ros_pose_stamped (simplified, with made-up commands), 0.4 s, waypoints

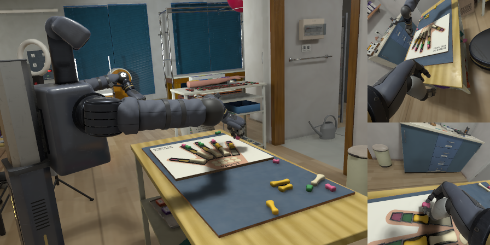R 732 -121 77, 30 22 -93, 60 -80 1, 3, tips 16 33 124, 16 58 126, 7 44 63, -10 42 56, -22 42 51. L 520 410 162, 0 0 -100, -24 97 0, 20, tips 15 -23 125, 15 -71 126, 7 -44 74, -10 -41 66, -21 -39 60. Base. Camera -249 -1002 463, 59 77 -23, 78 -62 -8
right_pose: {position: {x: 0.7319, y: -0.1207, z: 0.0770}, orientation: {x: -0.932, y: -0.311, z: -0.179, w: 0.057}}
right_gripper: {position: 0.0030}
right_thumb: {thumb_x: 0.0155, thumb_y: 0.0334, thumb_z: 0.1240}
right_index: {index_x: 0.0162, index_y: 0.0584, index_z: 0.1256}
right_middle: {middle_x: 0.0067, middle_y: 0.0445, middle_z: 0.0635}
right_ring: {ring_x: -0.0103, ring_y: 0.0419, ring_z: 0.0559}
right_little: {little_x: -0.0218, little_y: 0.0418, little_z: 0.0510}
left_pose: {position: {x: 0.5202, y: 0.4102, z: 0.1622}, orientation: {x: -0.123, y: 0.992, z: 0.001, w: 0.001}}
left_gripper: {position: 0.0198}
left_thumb: {thumb_x: 0.0147, thumb_y: -0.0225, thumb_z: 0.1245}
left_index: {index_x: 0.0151, index_y: -0.0710, index_z: 0.1260}
left_middle: {middle_x: 0.0067, middle_y: -0.0436, middle_z: 0.0735}
left_ring: {ring_x: -0.0099, ring_y: -0.0405, ring_z: 0.0660}
left_little: {little_x: -0.0211, little_y: -0.0388, little_z: 0.0598}
base: {forward: 0.0000, left: 0.0000, turn_left: 0.000}

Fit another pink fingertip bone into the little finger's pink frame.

right_pose: {position: {x: 0.7571, y: -0.0427, z: 0.0690}, orientation: {x: -0.885, y: -0.426, z: -0.172, w: 0.079}}
right_gripper: {position: 0.0000}
right_thumb: {thumb_x: 0.0163, thumb_y: 0.0444, thumb_z: 0.1206}
right_index: {index_x: 0.0176, index_y: 0.0475, index_z: 0.1219}
right_ring: {ring_x: -0.0106, ring_y: 0.0421, ring_z: 0.0557}
right_little: {little_x: -0.0213, little_y: 0.0418, little_z: 0.0508}
left_pose: {position: {x: 0.5200, y: 0.4100, z: 0.1621}, orientation: {x: -0.123, y: 0.992, z: 0.001, w: 0.001}}
left_gripper: {position: 0.0196}
left_thumb: {thumb_x: 0.0149, thumb_y: -0.0222, thumb_z: 0.1245}
left_index: {index_x: 0.0143, index_y: -0.0715, index_z: 0.1258}
left_middle: {middle_x: 0.0066, middle_y: -0.0432, middle_z: 0.0733}
left_ring: {ring_x: -0.0099, ring_y: -0.0402, ring_z: 0.0655}
left_little: {little_x: -0.0209, little_y: -0.0387, little_z: 0.0597}
